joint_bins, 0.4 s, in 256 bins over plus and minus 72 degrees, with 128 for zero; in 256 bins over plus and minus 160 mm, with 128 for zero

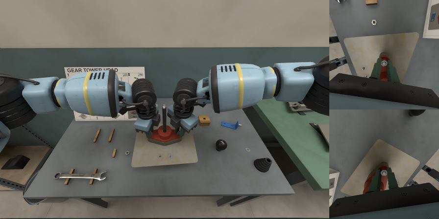R joints 125 19 -112 97 -82 70 124, 481 -63 893, -1 1 -100, -76 -66 0, 18. L joints 116 22 -101 98 -91 79 149, 479 62 894, 0 -1 -100, 96 -29 1, 17. Torso joints 425. Base. Head 0 46. Camera 185 0 1335, 70 0 -72, 0 -100 0

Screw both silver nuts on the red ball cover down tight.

128 128 128 128 128 128 128 77 128 128 128 128 128 128 128 31 128 128 128 128 128 128
